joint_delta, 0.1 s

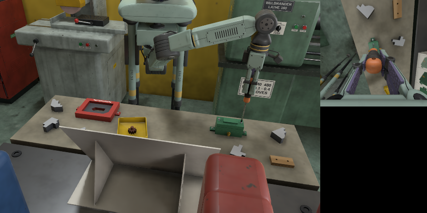R joints -1 123 -80 68 -61 110 9, 627 359 1126, 0 0 -100, 93 -36 -1, 31. Torso joints 616. Base. Camera 1521 4 1594, -84 2 -54, 0 100 3

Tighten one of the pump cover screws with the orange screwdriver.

R501497500508497499810491 T502 B500500500
